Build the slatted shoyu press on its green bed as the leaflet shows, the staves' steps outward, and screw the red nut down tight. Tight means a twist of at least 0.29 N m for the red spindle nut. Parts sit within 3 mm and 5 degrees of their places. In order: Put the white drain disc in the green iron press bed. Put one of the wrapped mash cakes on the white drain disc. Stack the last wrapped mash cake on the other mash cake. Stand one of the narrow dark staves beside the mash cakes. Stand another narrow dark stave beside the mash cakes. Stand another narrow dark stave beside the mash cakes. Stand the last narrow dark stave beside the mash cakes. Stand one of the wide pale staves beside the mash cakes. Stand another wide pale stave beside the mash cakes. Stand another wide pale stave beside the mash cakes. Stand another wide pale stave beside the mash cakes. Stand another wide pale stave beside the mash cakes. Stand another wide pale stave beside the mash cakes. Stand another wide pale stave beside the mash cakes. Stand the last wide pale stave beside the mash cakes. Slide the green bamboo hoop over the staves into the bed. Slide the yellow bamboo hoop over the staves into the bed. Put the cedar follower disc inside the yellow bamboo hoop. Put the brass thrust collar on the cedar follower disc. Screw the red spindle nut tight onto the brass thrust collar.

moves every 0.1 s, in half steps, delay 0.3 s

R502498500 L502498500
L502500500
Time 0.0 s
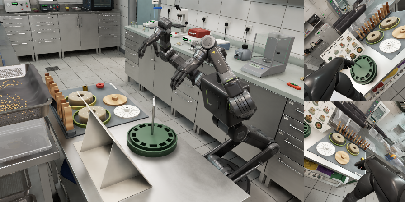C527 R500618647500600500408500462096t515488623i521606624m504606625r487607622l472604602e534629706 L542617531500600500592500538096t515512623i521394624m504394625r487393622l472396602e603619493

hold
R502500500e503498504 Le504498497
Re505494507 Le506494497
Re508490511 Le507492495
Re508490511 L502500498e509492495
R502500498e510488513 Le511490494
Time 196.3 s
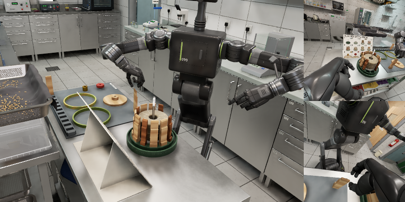C527 R482637573505600505599495516021t515529624i523565625m506565625r490540566l478539560e438608634 L593613483460570558582500557043t515493624i515414625m506456574r490460566l478461559e676590531

R501520504496496499500
hold
R498500500
hold
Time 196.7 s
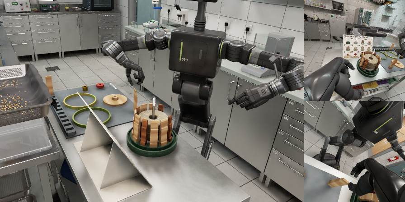C527 R482637576511598486594495534022t515528625i523565626m506566625r490540566l478539560e437607643 L593613484460570558582500557043t515493624i515414625m506456574r490460566l478461559e676590531

hold
hold
R500508500
R500518498
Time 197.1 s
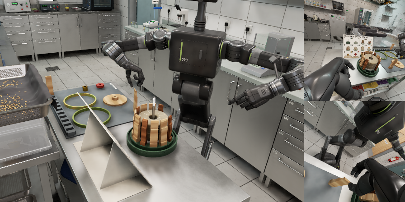C527 R482639576511598485594495535022t515528625i523565626m506566625r490540566l478539560e437607643 L593613484460570558582500557043t515493624i515414625m506456574r490460566l478461559e676590531

R500532498
R500540500
R500538502
R500530502
R498516502
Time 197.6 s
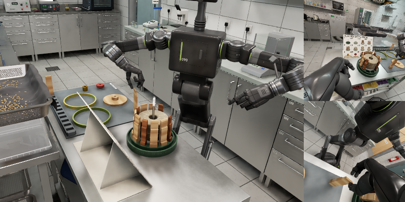C527 R482642576511598485594495535022t515528625i523565626m506566625r490540566l478539560e438608643 L593613484460570558582500557043t515493624i515414625m506456574r490460566l478461559e676590531

hold
hold
hold
Rt500506500i500494500m500496500
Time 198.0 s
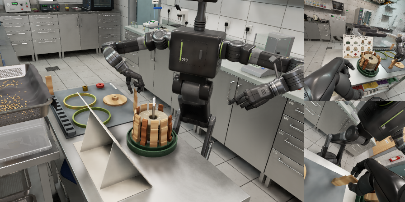C527 R482648576511598485594495535022t515528625i523565626m506566625r490540566l478539560e438610644 L593613484460571558582500557043t515493624i515414625m506456574r490460566l478461559e676590531

hold
Rt500506500i500494500m500495500
Rt500505500i500494500m500495500
Rt500505500i500494500m500495500
Rt500505499i500493499m500495500
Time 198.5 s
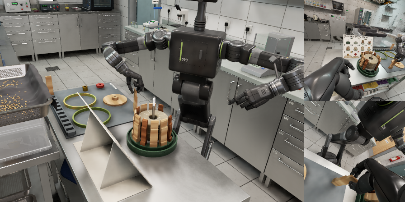C527 R482649576511598485594495535013t515533625i523560626m506562625r490540566l478539560e438610644 L593613484460570558582500557043t515493624i515414625m506456574r490460566l478461559e676590531

R500490500t500502499i500497499m501500500
R500476500t501510497i499495498m500497498r500500499l500500499e495488497
R509456493t502519493i498492496m500494496r500500497l501500497
R526436480501498504500t503524491i497489496m499490495
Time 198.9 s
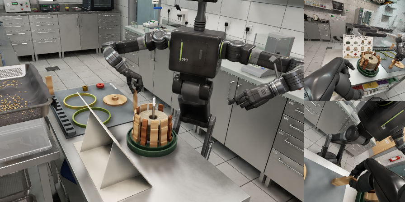C527 R482648576511598485594495535006t515535625i524555626m506558626r490540566l478539560e438610644 L593613484460570558582500557043t515493624i515414625m506456574r490460566l478461559e676590531

R555438458503492510500t503522491r500500497l501501497
R580458434504488516500r500500497
R598478420504486518500i497488495l500500498
R603484415503488520500r500500497l500500498e542506337
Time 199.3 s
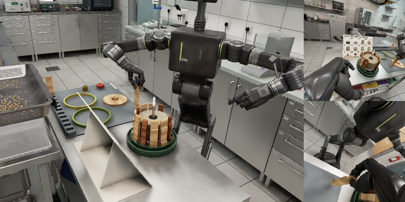C527 R486639573509599485593497536004t515538624i524555626m506558625r490540563l479539557e438608641 L593613484460571558582500557043t515493624i515414625m506456574r490460566l478461559e676591531

R604486417501488520500e555492343
R602486417500486518500i498487495r500501497l500501498e566484352
R600488418500486516500
R598490418500488514500
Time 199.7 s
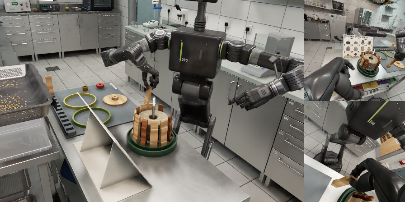C527 R505634558497599489589507544004t515538624i523556626m506557625r490540560l479540554e443612611 L593613483460570558582500557043t515493624i515414625m506456574r490460566l478461559e676591531

R597494416498490512500r499501499l500501498
R597496414497492510500e596458402
R573502415499494508500e578438425
R531514417499494506500r500501499e554440452
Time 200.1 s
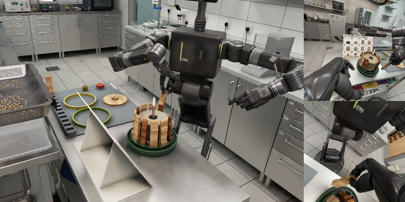C527 R525632541487599489584517552004t515538624i524555626m506557625r490541557l479541552e459608582 L593613483460570558582500557043t515493624i515414625m506456574r490460566l478461559e676590531

R495524434e531468476
R481530464
R482524486
R490512499
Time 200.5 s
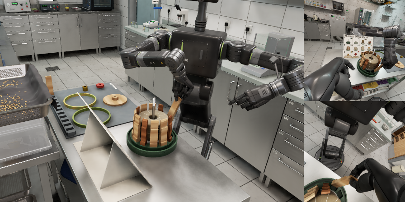C527 R538634525481598489580522556004t515538624i524555626m506557625r490542556l478542551e476598567 L593613483460570558582500557043t515493624i515414625m506456574r490460566l478461559e676590531

R496502503498500500500
hold
R498498502498500500500
hold
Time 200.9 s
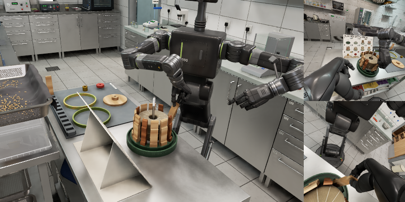C527 R535638520482598488580522556004t515538624i524555626m506557625r490543556l478542551e477598566 L593613483460571558582500557043t515493624i515414625m506456574r490460566l478461559e676591531

hold
hold
hold
hold
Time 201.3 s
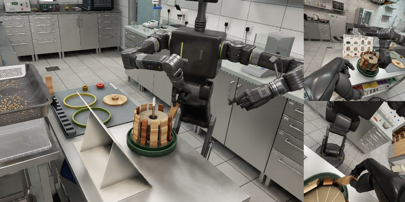C527 R535638520481597487580523556004t515538624i524555626m506557625r490543556l478542551e477598566 L593613483460570558582500557043t515493624i515414625m506456574r490460566l478461559e676591531

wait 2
R501504504500510500500
R503510504500520500500
R503510504500518500500
R502506502
R506504501
R508502501
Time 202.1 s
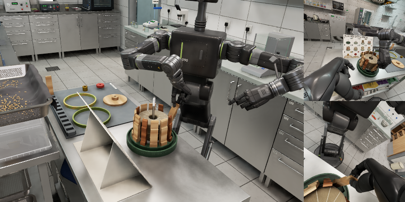C527 R535640520481597489583522551004t515538624i524555626m506557625r490543556l478542551e476599567 L593613483460570558582500557043t515493624i515414625m506456574r490460566l478461559e676591531

R504498501499500496500
R496496501499500490500
R482496502500500482500
R468498502499500476500
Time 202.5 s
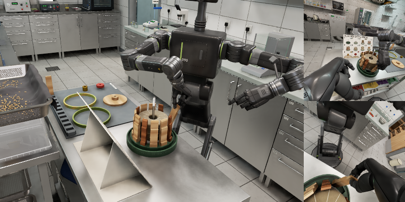C527 R537641520480597489585522548004t515538624i524555626m506557625r490543556l478542551e476600567 L593613483460570558582500557043t515493624i515414625m506456574r490460566l478461559e676591531

R462498501498500474500
R462500503500500474500
R464502503501500476500
R468506502501500478500
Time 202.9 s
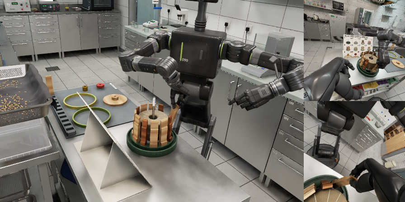C527 R534641520491599489587513548004t515538624i524555626m506557625r490543556l478542551e472603570 L593613483460570558582500557043t515493624i515414625m506456574r490460566l478461559e676591531

R476508503500500484500
R482510502499500490500
R490512503
R494512503500500498500
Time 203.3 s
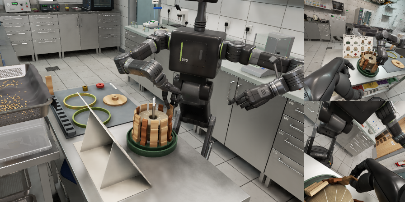C527 R528642520508599490588498548004t515538624i524555626m506557625r490543556l478542551e467608575 L593613483460570558582500557043t515493624i515414625m506456574r490460566l478461559e676591531

R497510505
R497508505
R499504504
hold
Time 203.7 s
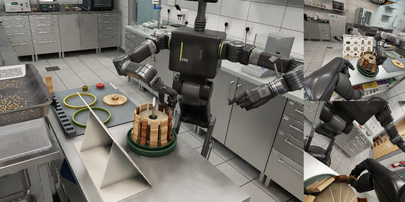C527 R526644520513599490588494548004t515538624i524555626m506557625r490543556l478542551e466611577 L593613483460570558582500557043t515493624i515414625m506456574r490460566l478461559e676591531

Rt504520492i497486494
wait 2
Rt502511497i498494498m500496499
R498498502t500501500i500501500m500501500
Rt500499500i500501500
R499496504i500502500m500502500
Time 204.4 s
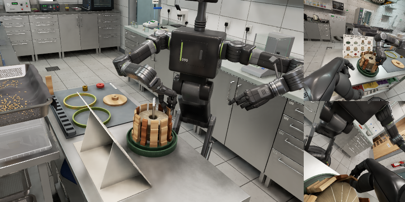C527 R525645520513599490588493548004t515537624i524555626m506557625r490543556l478542551e466611577 L593613483460570558582500557043t515493624i515414625m506456574r490460566l478461559e676591531

R501484504t500499500i500502500m500502500
R497468506500502500500t500498500i500503500m500503500e492480501
R480450527502518500500t500493500i500509500m500507500r500500503l500499503
R458444550502538502500i500507499m500505500r500499504
R441448571504554501500r500497504l501498506
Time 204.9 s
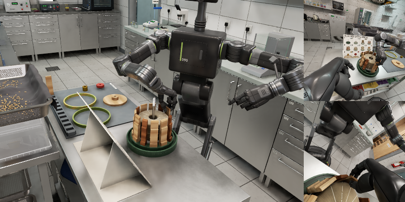C527 R525644520513599490588494548009t515535625i524558626m506560625r490543556l478542551e466611577 L593613483460570558582500557043t515493624i515414625m506456574r490460566l478461559e676591531

R434456580504562499500r500498505
R430462580504566499500r500499505l500500503
R430466578504566499500r500501503l500500502e433476630
R428470575506566499500r500500502l500500502
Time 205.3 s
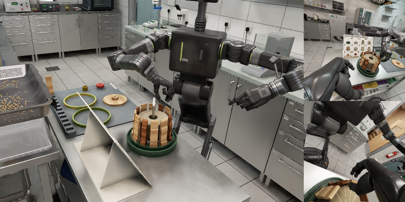C527 R518634527509599489596494527022t515529625i524565625m506565625r490541560l478540554e454607588 L593613483460570559582500557043t515493624i515414625m506456574r490460566l478461559e676590531

R427474571506566497500r500500502
R422480565506566497500
R419486560506566497500
R415492556506566497500
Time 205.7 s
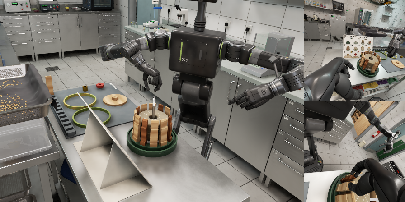C527 R503628543504599488598494481022t515528625i524565625m506565625r490540565l478539558e440603613 L593613483460570558582500557043t515493624i515414625m506456574r490460566l478461559e676591531

R416496552504564497500
R414500546504564497500
R411504543503566495500
R408508539503566495500
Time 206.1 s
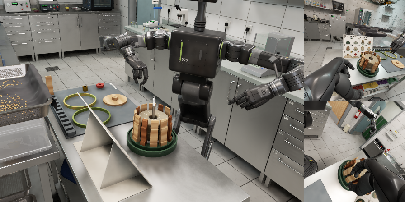C527 R487625555501600491579494438022t515528625i524565625m506565625r490540566l478539559e436598640 L593613484460570558582500557043t515493624i515414625m506456574r490460566l478461559e676591531

R408510539501566496500
R408510539502566498500
R409510541502566498500
R408508539501566496500
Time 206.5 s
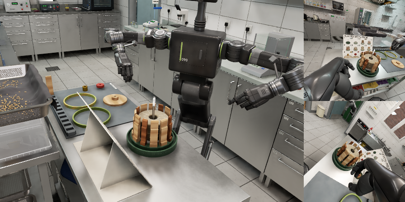C527 R469626563500600493543494410022t515528625i524565625m506565625r490540566l478539559e439590662 L593613484460570558582500557043t515493624i515414625m506456574r490460566l478461559e676591531

R408508539499566496500
R406508539499566496500e524482539
R409508541499566496500e518492526
R408508539499566496500e513496520
